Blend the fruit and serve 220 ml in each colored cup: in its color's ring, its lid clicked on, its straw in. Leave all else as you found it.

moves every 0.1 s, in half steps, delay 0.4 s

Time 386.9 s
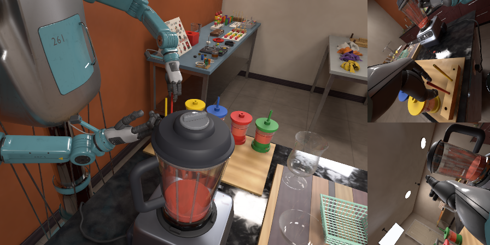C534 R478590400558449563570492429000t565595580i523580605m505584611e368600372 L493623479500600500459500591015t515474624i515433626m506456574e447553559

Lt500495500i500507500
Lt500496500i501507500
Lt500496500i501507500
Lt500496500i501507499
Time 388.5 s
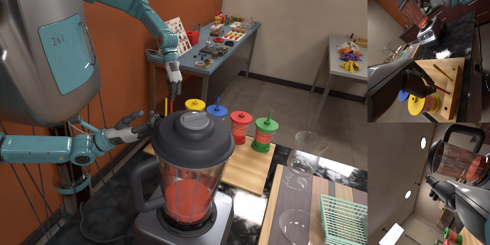C534 R478590400558449563570492429000t565595580i523580605m505584611e368600372 L493623479500600500459500591000t515464624i518447626m507456570e447553559

L500474500
L500454500
L500434502
L500414500
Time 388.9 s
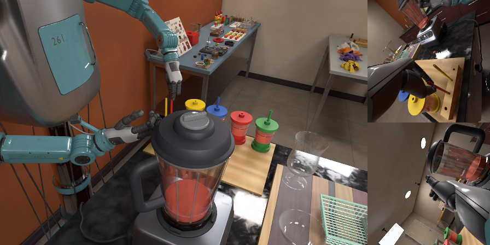C534 R478590400558449563570492429000t565595580i523580605m505584611e368600372 L493623479500600500459500591000t515465624i516447626m507456566e447553559

L504400500
L516398499498494500500
L534404497494486501500m500499499
L558428495492476501500
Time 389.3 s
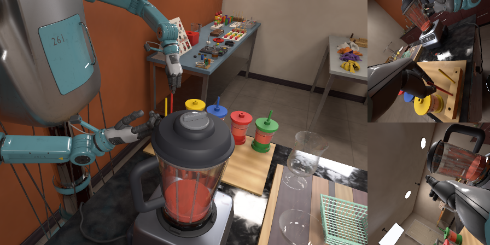C534 R478590400558449563570492429000t565595580i523580605m505584611e368600372 L493614479500600500458500591000t515465624i516447626m507456565e447549560

L576456493490468501500
L584482493488466501500e528502477
L586496492486466499500t501493498i501507497
L584502493486464499500t501492498i501509497m500500499
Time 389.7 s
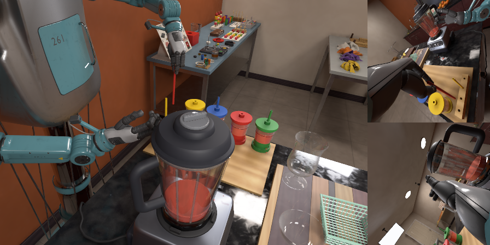C534 R478590400558449563570492429000t565595580i523580605m505584611e368600372 L497592479500600498454502589000t515464624i516447626m507456565e448543562

L582504493488464499500t502490497i502510496
L584504493488464499500t502488497i502511496
L586504492488464499500t502487496i502513495m500500499
L584504493488464499500t502486496i502514495
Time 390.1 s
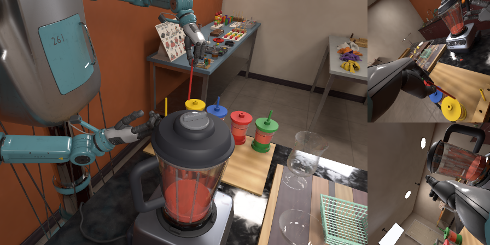C534 R478590400558449563570492429000t565595580i523580605m505584611e368600372 L516586477501599488431509572000t515464624i516447625m507455564e455544556

L584504493486464499500t502486495
L584504493486464499500
L582504493488466499500e532508451
L574504493490468499500e528504453
